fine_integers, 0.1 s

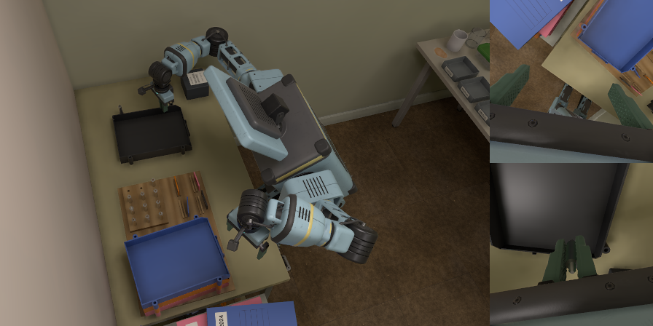R 430 -431 128, 1 0 -100, 31 -95 0, 14. L 357 371 431, 0 0 -100, 45 -89 1, 110. Base. Camera 616 827 1611, -24 -50 -83, -94 32 8
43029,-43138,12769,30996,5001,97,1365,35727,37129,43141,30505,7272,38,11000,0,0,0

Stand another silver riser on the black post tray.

40377,-47915,12069,31132,4052,96,0,35732,37133,43140,30514,7273,41,11000,-11,-14,0
